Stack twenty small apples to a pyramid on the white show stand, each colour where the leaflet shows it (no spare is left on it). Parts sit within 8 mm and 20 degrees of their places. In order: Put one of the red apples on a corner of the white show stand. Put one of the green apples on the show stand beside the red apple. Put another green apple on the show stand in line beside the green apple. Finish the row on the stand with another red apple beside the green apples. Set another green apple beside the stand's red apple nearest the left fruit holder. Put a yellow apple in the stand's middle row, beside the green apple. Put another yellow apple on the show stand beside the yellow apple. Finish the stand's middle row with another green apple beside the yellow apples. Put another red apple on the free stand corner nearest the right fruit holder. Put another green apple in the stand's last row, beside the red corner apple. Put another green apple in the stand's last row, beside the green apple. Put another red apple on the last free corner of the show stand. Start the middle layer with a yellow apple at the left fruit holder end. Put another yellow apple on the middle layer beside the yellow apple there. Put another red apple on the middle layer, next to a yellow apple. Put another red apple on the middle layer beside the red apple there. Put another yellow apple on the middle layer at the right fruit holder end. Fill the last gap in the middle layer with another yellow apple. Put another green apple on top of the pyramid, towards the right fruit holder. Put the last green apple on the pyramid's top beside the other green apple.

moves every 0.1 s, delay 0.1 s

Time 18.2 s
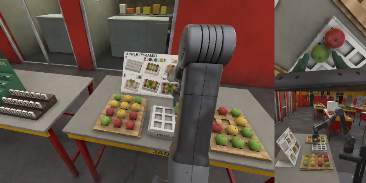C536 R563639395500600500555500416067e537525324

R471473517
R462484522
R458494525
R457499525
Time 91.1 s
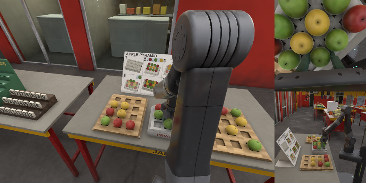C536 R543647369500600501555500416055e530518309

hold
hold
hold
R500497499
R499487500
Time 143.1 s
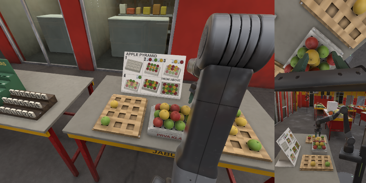C536 R585624381496600503555504417067e545520311

R544504484502500503500
R543507485502500504500
R543509485502500504500
R542511485502500503500
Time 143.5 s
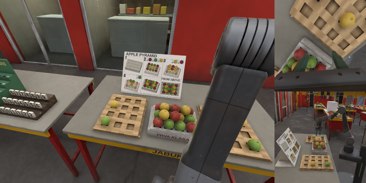C536 R605627375490599506555510417067e555522313

R542513485503500503500
R541515485503500503500
R540516486502500503500
R538518487502500503500
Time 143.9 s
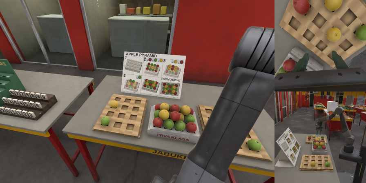C536 R623634369485598510554516417067e568527316

R534520488
R524520491501500501500
R513517496
R505510498
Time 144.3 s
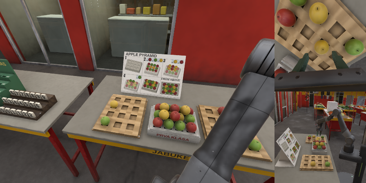C536 R635643365482598511554519418067e578534319

R500503499500500500500
hold
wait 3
R498499500
hold
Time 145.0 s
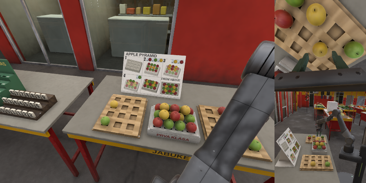C536 R635644365482598511554519418067e579534319

hold
R499499500
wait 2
R497510501
R495521502
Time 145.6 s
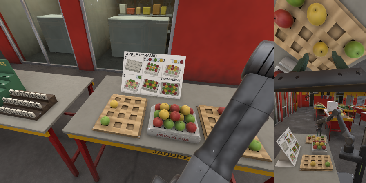C536 R634645365482598511554519418067e579534320

R495524502
R495520502
R496513501500501499500
R498508500
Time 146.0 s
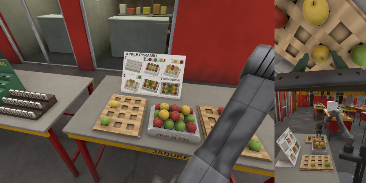C536 R633654366482598511553519417067e581537323

hold
hold
R499499499500500500485
hold
hold
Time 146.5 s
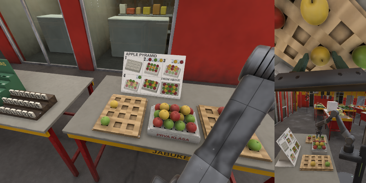C536 R633655366483598511553519417067e581538323

R499499500
hold
hold
R499497499500500500497
R498487499500500500497
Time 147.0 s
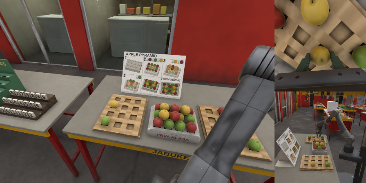C536 R633655366482598511553519417055e581538323

R495476499500500500497
R483468500500500499497
R470465501499500498500
R460468502498499497500
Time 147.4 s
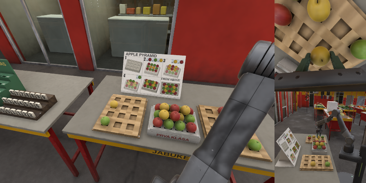C536 R627644366483598511553518417055e572530318

R456474503498499497497
R454477504498500497497
R453479504497500496497
R451481504497500496497
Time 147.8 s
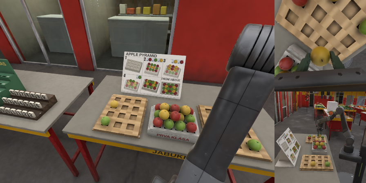C536 R608633368489599508554512417055e556522311

R451483503497500496497
R451484503497500496497
R450486504498500496500
R451488504498500497497
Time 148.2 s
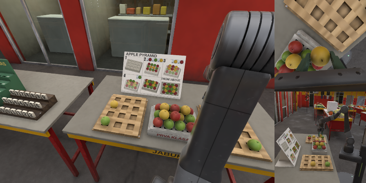C536 R587626370496600503555505417055e542517303

R455491503498500497500
R464496503499500498497
R474501502499500500497
R487502501
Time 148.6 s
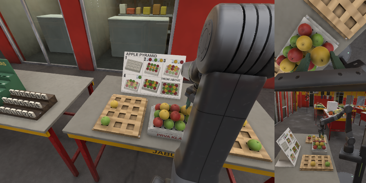C536 R569623372500600500555500416055e537515300

R496500500500500500500
hold
hold
R501500499
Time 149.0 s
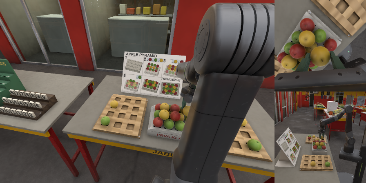C536 R566624372500600500555500416055e536515300

R501500499500500500497
R501500499500500500497
R502500499500500500497
R501500499500500500497
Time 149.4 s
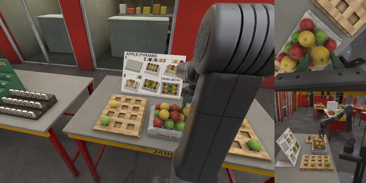C536 R567624372500600500555500416055e536515300

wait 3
R500499499500500500497
R500499499500500500497
hold
hold
R500512500
